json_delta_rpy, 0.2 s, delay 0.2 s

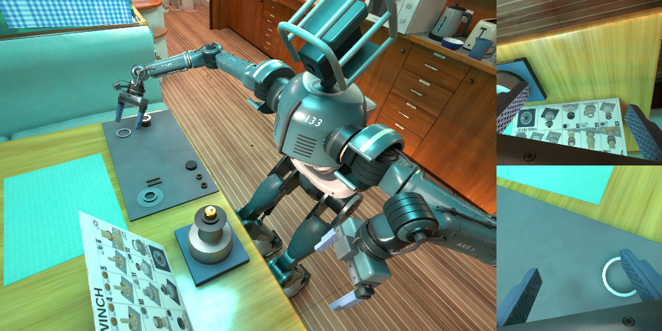R 479 -572 96, 50 29 -82, 51 -86 0, 90. L 317 358 253, 29 -18 -94, 50 86 -1, 110. Base. Camera 630 449 772, -45 -57 -68, -83 55 9

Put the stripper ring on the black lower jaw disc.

{"right": {"position": {"x": 1.0, "y": -9.8, "z": -11.3}, "rotation": {"roll": -0.2, "pitch": -0.1, "yaw": -0.9}}}
